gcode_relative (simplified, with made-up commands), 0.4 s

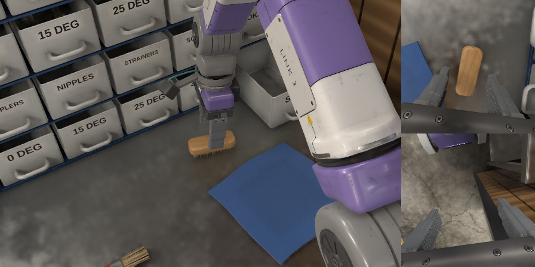R 357 70 210, 0 0 -100, 0 100 0, 94. L 72 622 61, -8 4 -100, 26 97 1, 60. Camera -236 20 729, 30 64 -71, 87 -49 -7

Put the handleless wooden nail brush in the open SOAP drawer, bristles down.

T2 G91 G1 X-0.6 Y0.2 Z-31.1 A-0.4 B-0.6 C-0.4 S60.0
